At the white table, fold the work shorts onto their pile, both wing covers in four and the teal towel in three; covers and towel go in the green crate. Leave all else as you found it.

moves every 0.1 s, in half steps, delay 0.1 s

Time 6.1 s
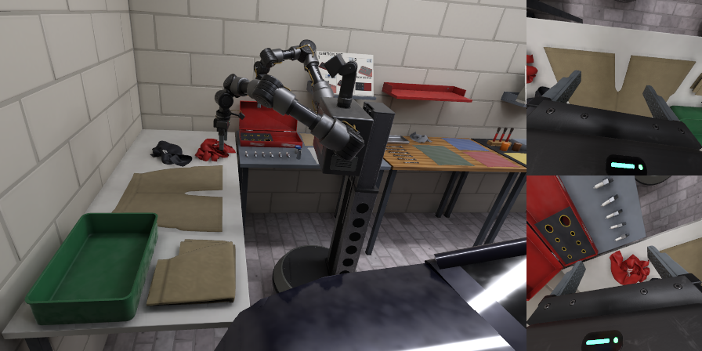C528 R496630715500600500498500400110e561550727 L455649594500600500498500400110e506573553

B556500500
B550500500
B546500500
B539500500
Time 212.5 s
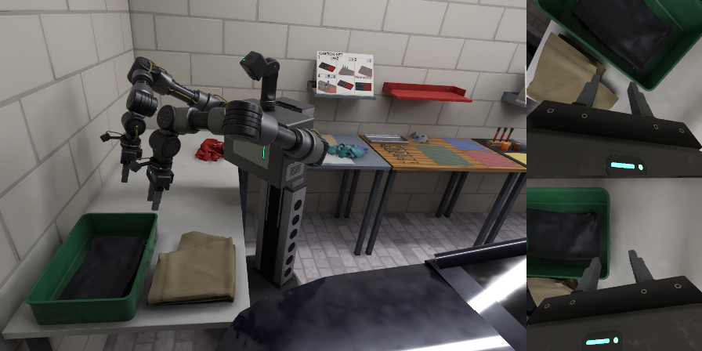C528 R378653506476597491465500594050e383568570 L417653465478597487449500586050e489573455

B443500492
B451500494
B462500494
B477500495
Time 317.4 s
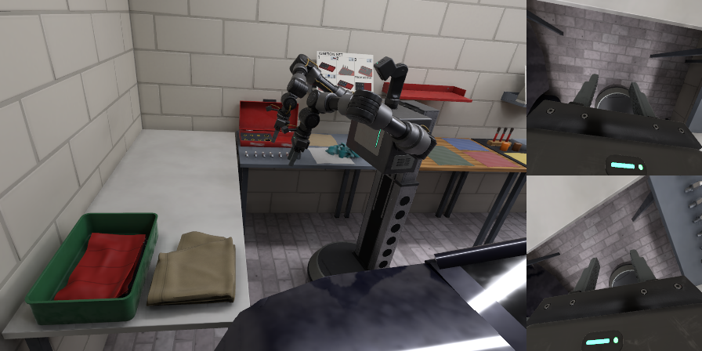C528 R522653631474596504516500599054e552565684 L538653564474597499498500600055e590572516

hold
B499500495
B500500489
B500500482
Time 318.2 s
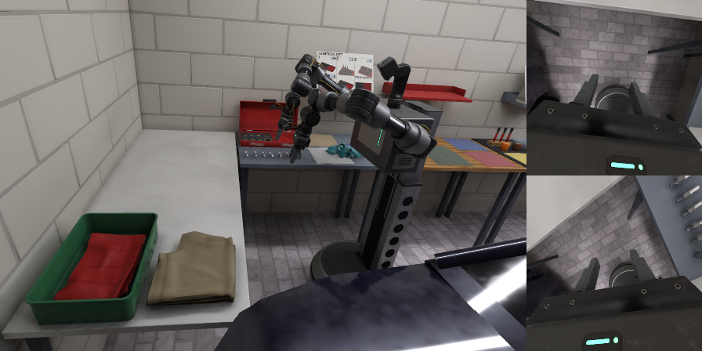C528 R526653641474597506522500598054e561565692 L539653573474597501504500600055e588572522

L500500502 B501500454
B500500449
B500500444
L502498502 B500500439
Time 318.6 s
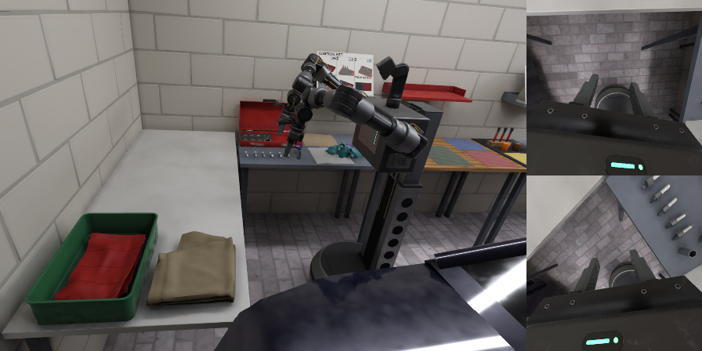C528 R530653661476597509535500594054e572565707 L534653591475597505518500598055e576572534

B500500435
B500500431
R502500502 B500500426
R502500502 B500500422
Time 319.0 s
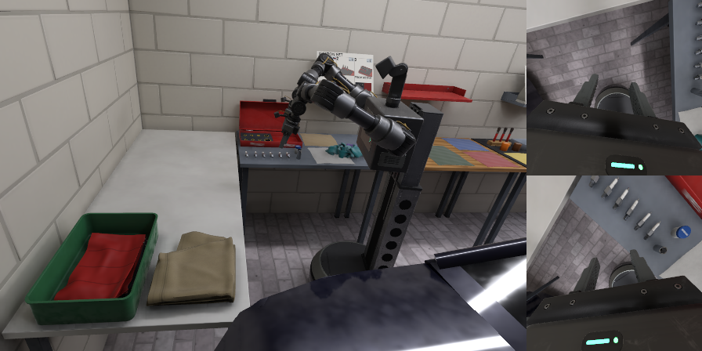C528 R541653686478597513552500586054e590565724 L531653618476597509536500593055e562572554

B500500419
B500500418
B500500417
B500500415
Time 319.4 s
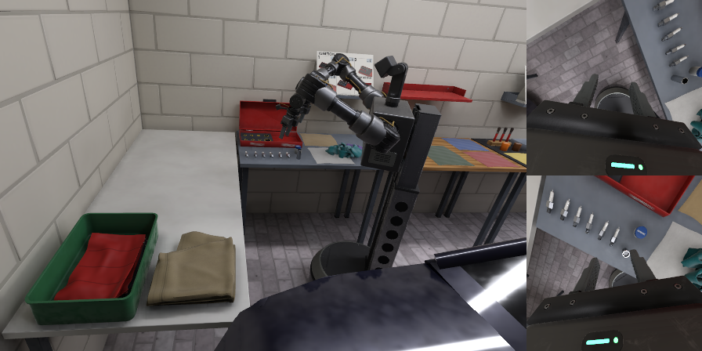C528 R562653715481597518570500571054e618565740 L536653651479597515557500582055e550572581

B500500413
B500500412
B500500412
L502500500 B501500412
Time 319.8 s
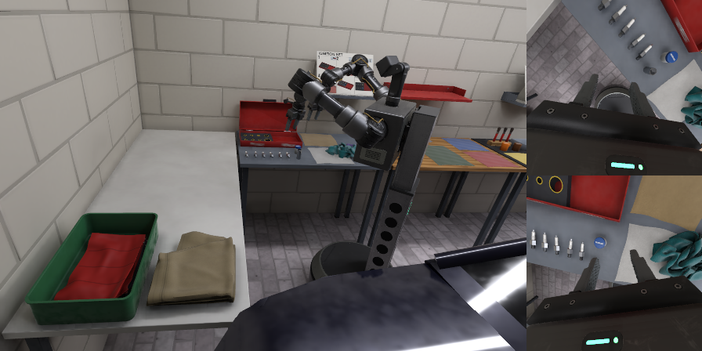C528 R590653739487597522586500551054e651565749 L549653684483597519576500565055e545572613

B501500414
B500500416
B500500417
B500500419
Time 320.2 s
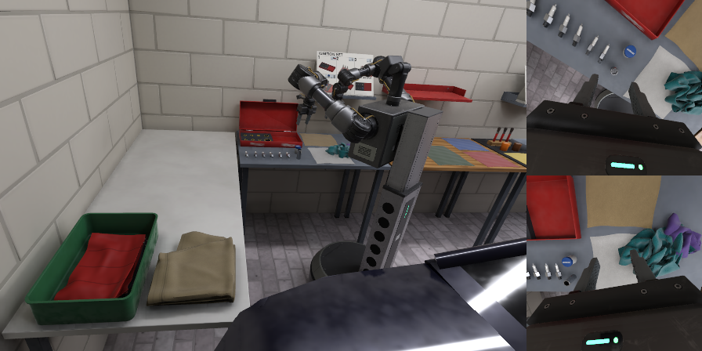C528 R624653756493597525596500527054e685565750 L570653713489597523590500544055e548572645

B500500422
B500500426
L498498498 B500500429
B500500434
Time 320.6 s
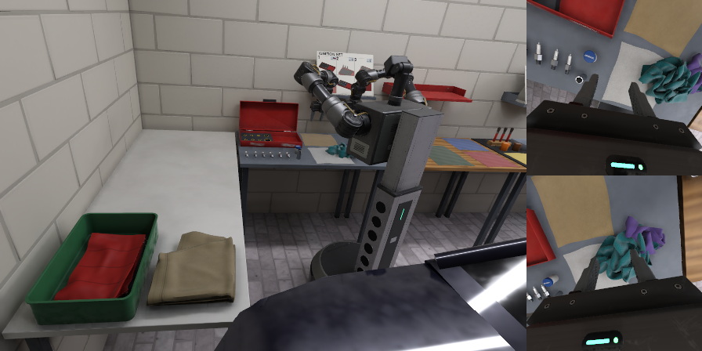C528 R658653763499597526600500504054e716565743 L595653734494597525598500522055e558572673

B500500437
B500500443
B500500447
B500500453
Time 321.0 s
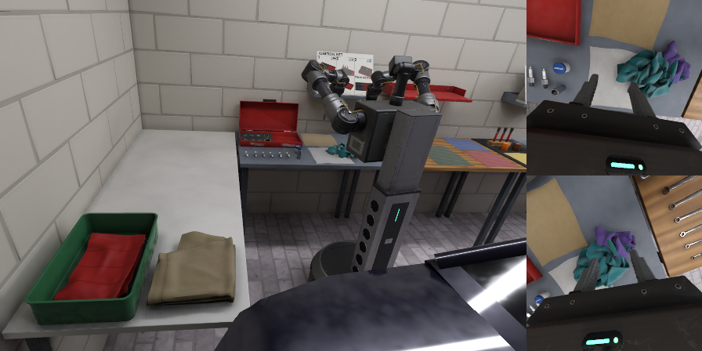C528 R685653763504597526599500486054e738565732 L618653745499597526600500503055e571572693

B500500458
R498500500 L498500500 B500500464
B500500470
R498500500 B500500477
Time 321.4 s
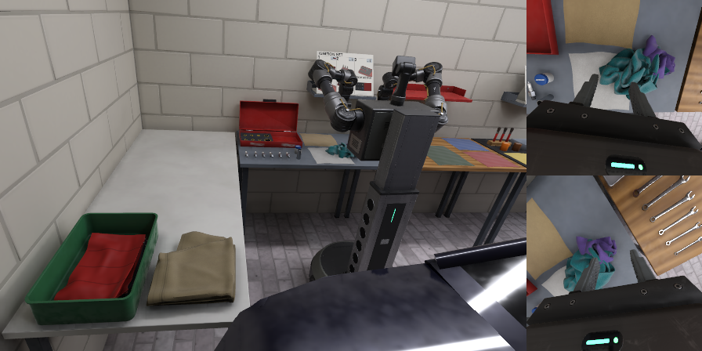C528 R704653760507597525596500473054e753565723 L635653751502597526600500491055e581572705

L496500498 B500500483
R496498500 B500500489
hold
hold
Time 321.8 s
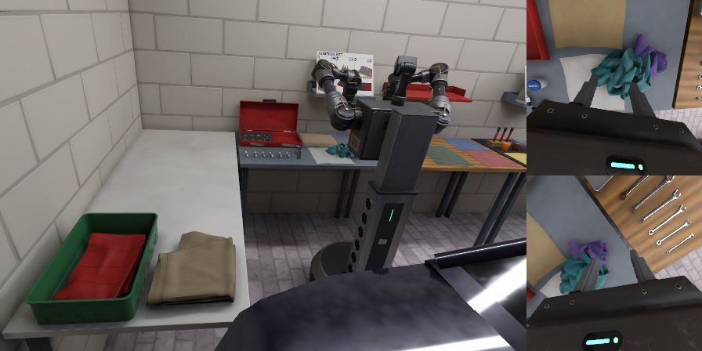C528 R711653758508597525595500468054e758565718 L642653753504597526599500485055e586572709

hold
R496506502500500500540 L502504498500496500495
R492514506498502500540 L504510496498492500500e510496500
R486522510496502502540 L508516494498488500500e516494500
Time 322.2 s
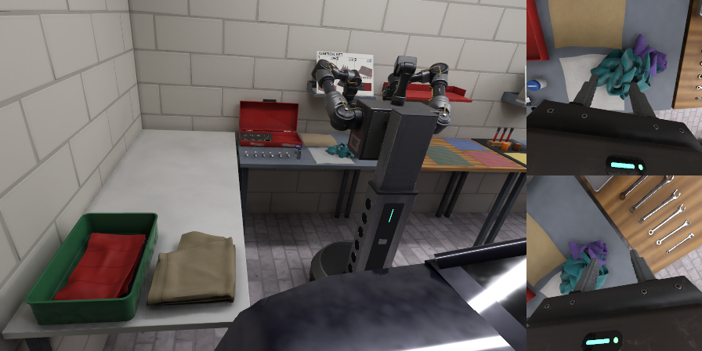C528 R711653758508597525595500468055e758566718 L642653753504597526599500486055e586572710

R480530512496504502540 L508520492498484500500e520496502
R476538514496504502500 L512526488498478498500e522506506
R470544518496506502500 L512532486496474498500
R466550522494506504500 L514536484496472498500
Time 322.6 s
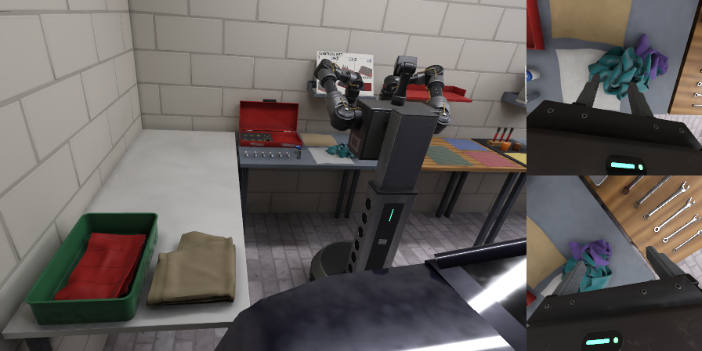C528 R707660761508597522594500465110e753570722 L644658751501597524600499498050e590572710

R466554524494506504500 L518538484496470500500
R466558524494506504500 L518540484496468500500e538516512
R464558522494506504500 L520540482496466498500e540506506
R464554522494506504500 L518538482496468498500
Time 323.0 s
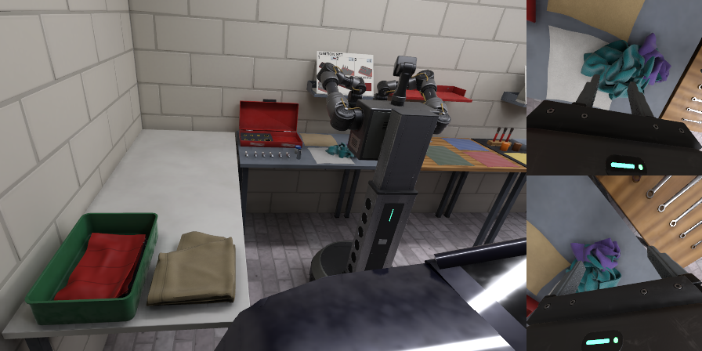C528 R699671765506598516592500461110e745579728 L647666748497598521598499520050e596576713

R462554522494506504500 L516538482494468498500
R462556524494506504500 L516540482494468498500
R464558524494506502500 L516540482496468500500
R466552522494506502500 L516536484496470500500
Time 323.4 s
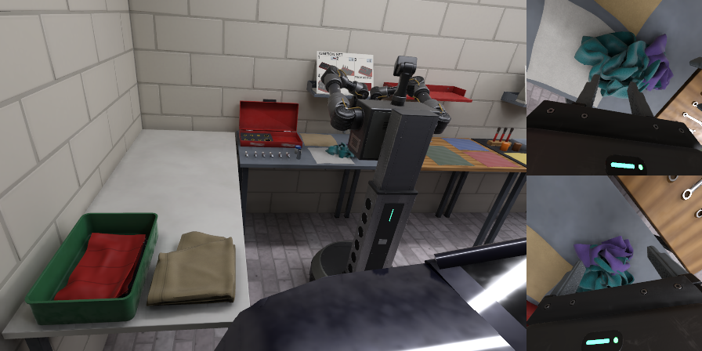C528 R691683770505599511590501457110e736589732 L651674744494598516590499543050e602581715

R468546518494506504500 L516534484496472498500
R474538516496504504500 L512528486496476498500e520520506
R478532512498504502500 L508522490498482500500e520504500
R484524510498504500500 L508516492498486500500e520498498
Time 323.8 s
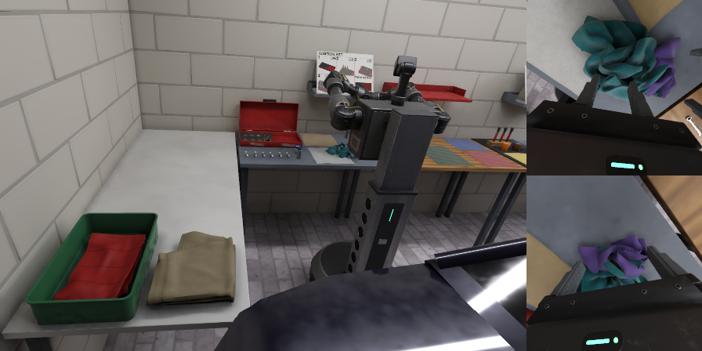C528 R685693774503600506588500453110e727599734 L654681741491599512579500561050e607587718

R488516506 L506512492498490500500e514498498
R494508504
R498504502500500502500
R500500500 L500500500
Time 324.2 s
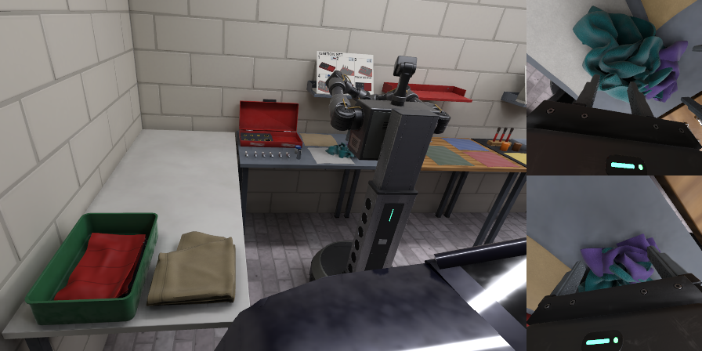C528 R682697776503600505588500452110e722603734 L655684740490599510574500567050e610587717

hold
hold
hold
R498498500
hold
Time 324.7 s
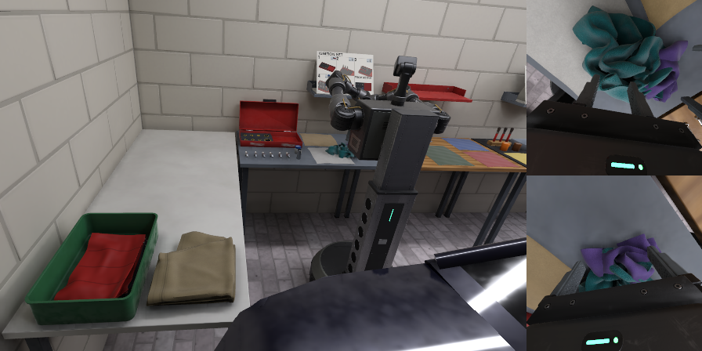C528 R682697776502600505588500452110e723603735 L655684740491599510574500567050e610587717

hold
hold
Le496506502
Le490518506
Le486530510
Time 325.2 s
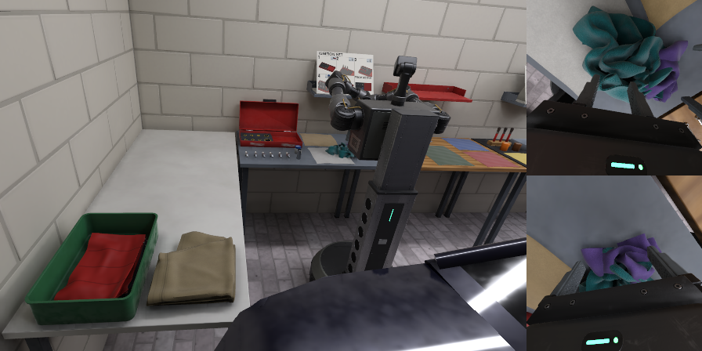C528 R682697776502600505588500452110e723603735 L655684740490599510574500567050e610587717

R500502500 L502500500502500500512
R500506500 L506502500504504502500
R500510500498500500500 L510502496504510504500e522492496
R502514500 L514504494506514506500e532482492
